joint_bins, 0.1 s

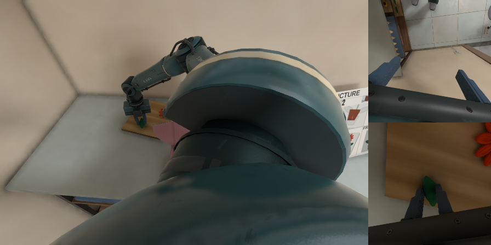R joints 71 59 -106 66 -85 56 61, 469 -474 41, 1 0 -100, -81 -58 -1, 24. L joints 134 42 -104 106 -55 97 -118, 382 168 482, 0 0 -100, 0 100 0, 110. Torso joints 500. Base. Head -66 48. Camera 62 -72 626, 27 -61 -74, -91 -41 0

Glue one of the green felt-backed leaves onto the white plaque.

132 135 129 134 127 131 133 42 128 128 128 128 128 128 128 255 128 128 128 128 128 128
